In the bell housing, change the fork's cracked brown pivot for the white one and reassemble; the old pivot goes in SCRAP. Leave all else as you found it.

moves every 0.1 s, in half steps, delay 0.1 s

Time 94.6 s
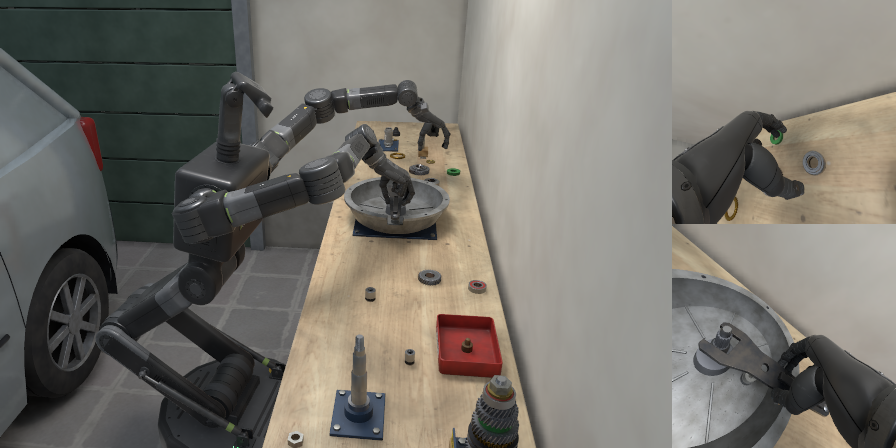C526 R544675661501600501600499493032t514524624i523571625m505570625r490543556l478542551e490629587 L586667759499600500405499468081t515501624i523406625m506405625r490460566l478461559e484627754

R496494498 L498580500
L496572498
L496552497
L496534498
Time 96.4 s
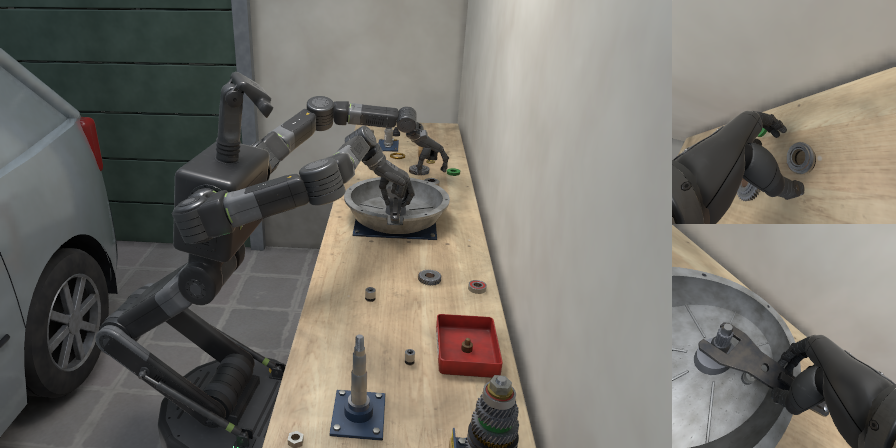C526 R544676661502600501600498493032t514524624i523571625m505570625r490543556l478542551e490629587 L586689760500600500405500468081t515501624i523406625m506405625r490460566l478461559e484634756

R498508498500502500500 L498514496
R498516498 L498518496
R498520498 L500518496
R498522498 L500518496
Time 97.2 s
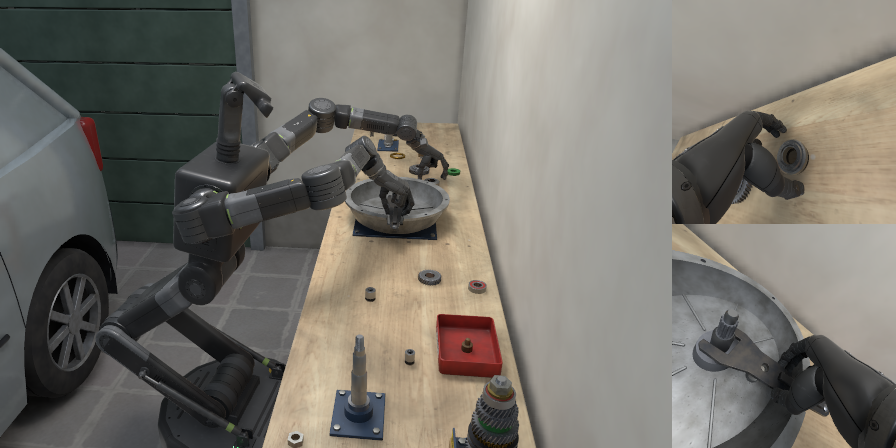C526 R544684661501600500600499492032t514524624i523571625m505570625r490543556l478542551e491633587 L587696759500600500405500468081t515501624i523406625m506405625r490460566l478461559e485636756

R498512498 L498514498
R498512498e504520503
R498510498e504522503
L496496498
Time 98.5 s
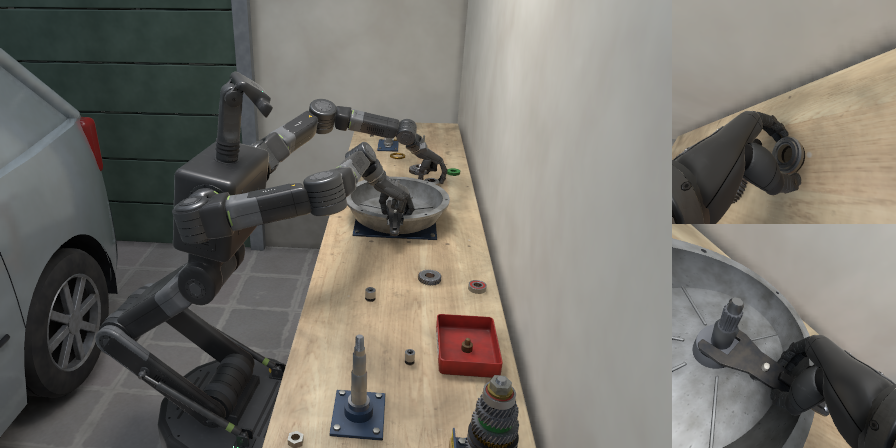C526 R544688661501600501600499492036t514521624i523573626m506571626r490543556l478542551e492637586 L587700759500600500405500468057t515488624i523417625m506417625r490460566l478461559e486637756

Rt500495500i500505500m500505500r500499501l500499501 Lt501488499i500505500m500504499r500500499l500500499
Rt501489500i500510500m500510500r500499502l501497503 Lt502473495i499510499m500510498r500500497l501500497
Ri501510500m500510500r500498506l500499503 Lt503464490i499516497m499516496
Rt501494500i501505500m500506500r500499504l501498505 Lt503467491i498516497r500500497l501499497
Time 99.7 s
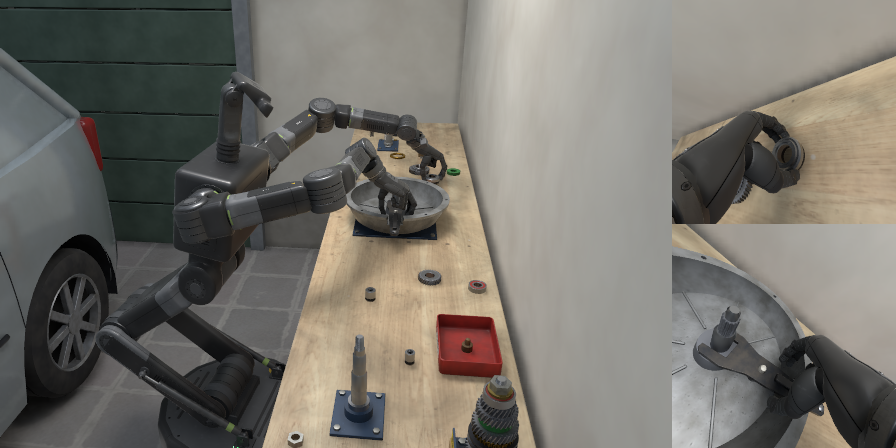C526 R544683661501600500600499492057t515511624i524582626m507583626r490539565l479540559e491634586 L587694759500600500405500468049t515484625i524421625m506420625r490460558l479460553e485635756

R491430479 L498390496
R484440454 L495386493r499499499l500499499
R475454428 L490388485
R469466409 L477408460500506500500
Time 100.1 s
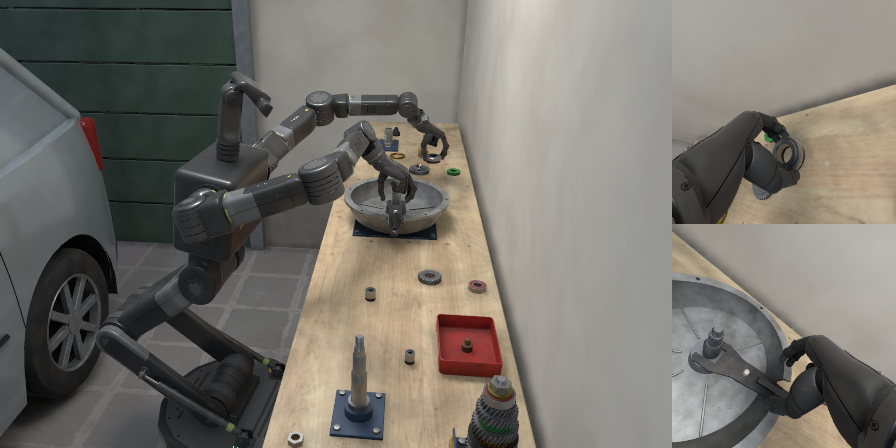C526 R542670656502600500600498492056t515511624i524582626m507583626r490540566l478539560e489627582 L587673759500600500405500468049t515484624i524421625m506420625r490459557l479459552e485628754

R466474403 L464436436500512500500t502464490r500498499e479492511
R466476403 L452464417500516500500e472502520
R467478407 L446484408500518500500
R472480417 L444494402500518500500
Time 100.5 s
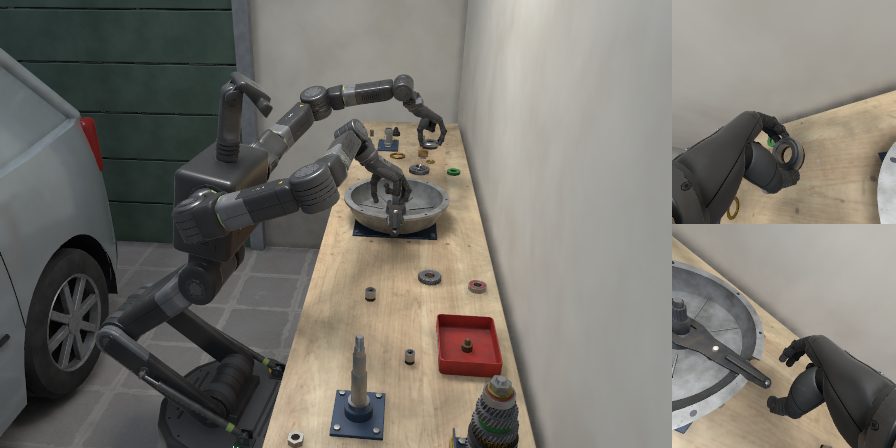C526 R536664637502600501600498492056t515511624i524582626m507583626r490540566l478539560e485624562 L580658747500600500403500475049t515484624i524421625m506420625r490457556l478458551e480625756

R475482430 L446494400498520500500
R482486450 L445494398498520502500
R488492467 L446494400498518502500
R494496485 L446494400500518500500
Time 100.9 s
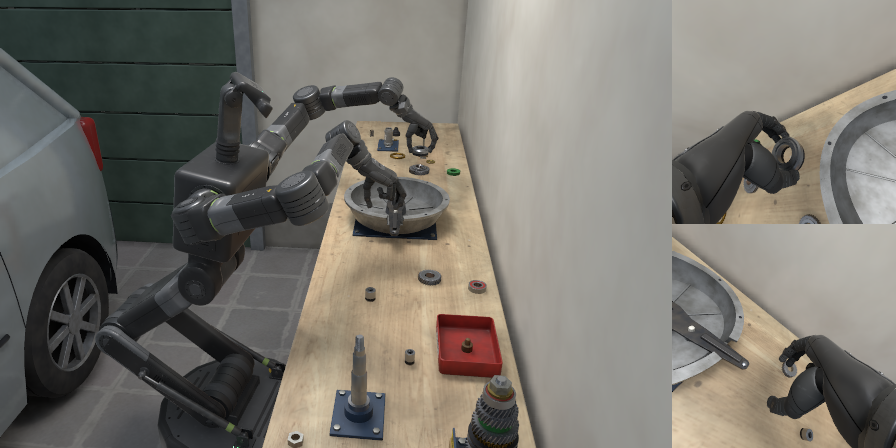C526 R531660622502600501600498492056t515511624i524582626m507583626r490540566l478539560e480623548 L569657726500600500401500489049t515484624i524421625m506420625r490457556l478458551e475625759

R495498495 L446494402500518500500e500494498
L446492402498518500500
L446494404498518502500
L451496411500518500500
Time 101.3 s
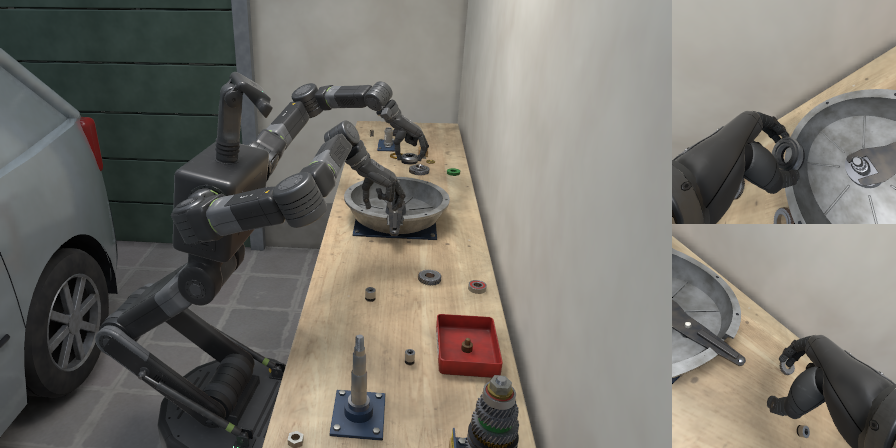C526 R530660620502600501600499492056t515511624i524582626m507583626r490540566l478539560e479623547 L557657706500600500400500502049t514484624i524421625m506420625r490457556l478458551e475623758

L459498424500514500500
L469504445498510500500
L480512464498508500500
L488522481
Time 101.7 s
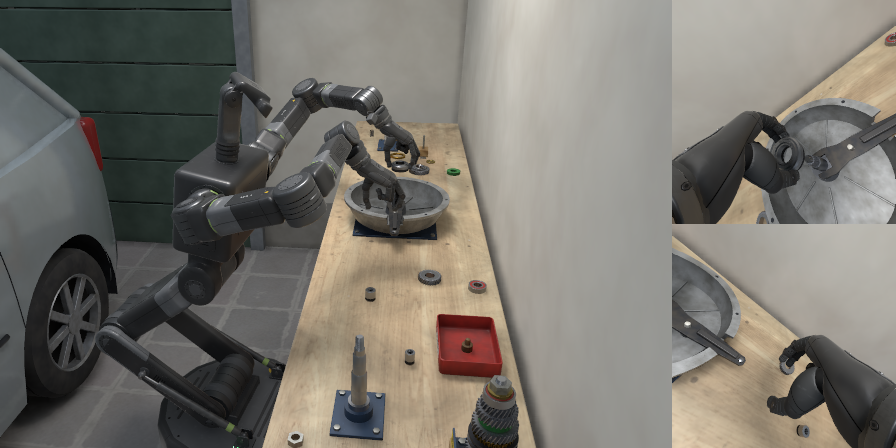C526 R530660620501600501600499492056t515511624i524582626m507583626r490540566l478539560e479623547 L548658689500600500401500513049t515484624i524421625m506420625r490457556l478458551e476619755

L493524489
L495514495
hold
hold
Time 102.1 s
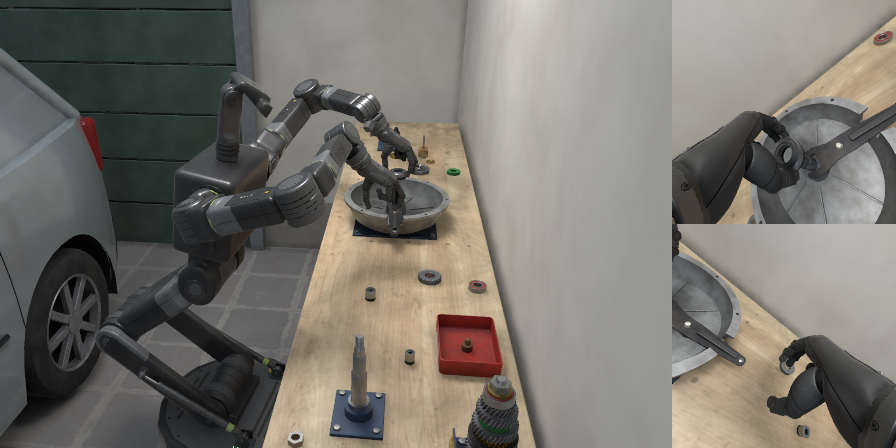C526 R530660620501600500600499492056t515511624i524582626m507583626r490540566l478539560e479623547 L547662687500600499401500514049t514484624i524421625m506420625r490457556l478458551e477619755

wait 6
L498498498
hold
hold
hold
L498506498502500500500
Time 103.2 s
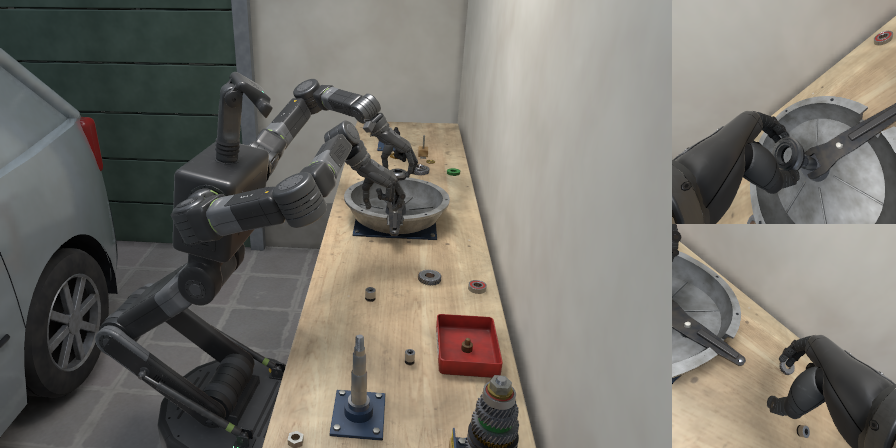C526 R530660620501600500600499492056t515511624i524582626m507583626r490540566l478539560e479623547 L547662687500600499401500514049t514484624i524421625m506420625r490457556l478458551e477619755

L496518498
L496530498502500502500
L498536498e508516503
L498538496502500500500
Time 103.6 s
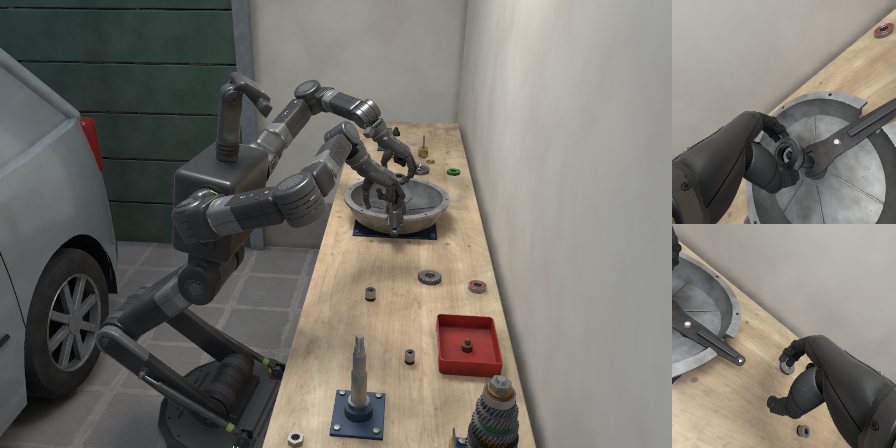C526 R530660620501600500600499492056t515511624i524582626m507583626r490540566l478539560e479623547 L547667687499600501401499514049t514484624i524421625m506420625r490457556l478458551e477620755

L498538498
L498532498
L496528498
L496524498
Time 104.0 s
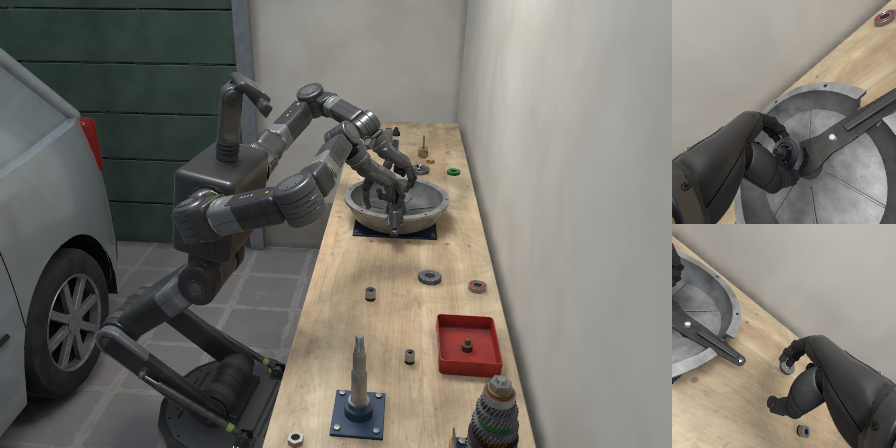C526 R530660620501600500600499492056t515511624i524582626m507583626r490540566l478539560e479623547 L547676687499600502401499514049t514484624i524421625m506420625r490457556l478458551e479623756

L498524498
L498524498
L498522498
L498516498
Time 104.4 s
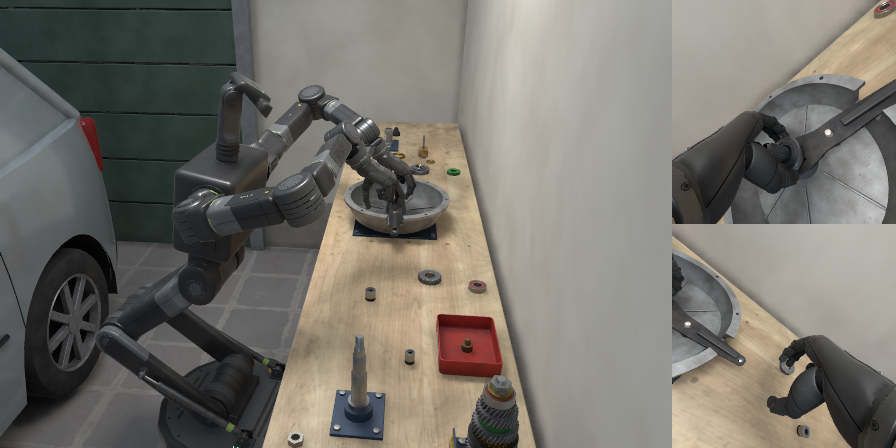C526 R530660620501600500600499492056t515511624i524582626m507583626r490540566l478539560e479623547 L547682687499600501401499514049t514484624i524421625m506420625r490457556l478458551e480625756

L498512498
hold
L496502500t504464489m501519495
L498502500
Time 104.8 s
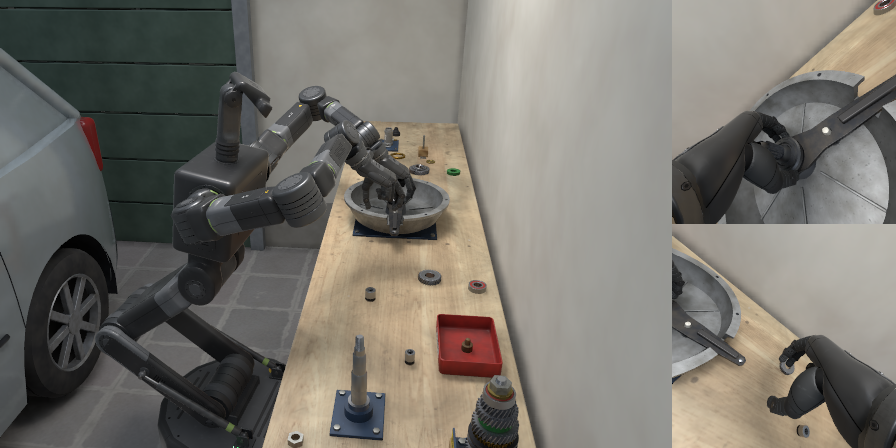C526 R530660620502600500600499492056t515511624i524582626m507583626r490540566l478539560e479623547 L547684687500600501401500514049t514485624i524421625m506420625r490457556l478458551e480625756

hold
Lt503472494i498514498m500514497
L498500498t501490499i499505500m500505499
L498498498t500501500i500499500m499500500
Lt500501500i500499500m500499500
Lt500501500i500498500m500498500
Lt500501500i500498500m500497500
L496494498t500505500i500494500m500494500r500501501l500501501
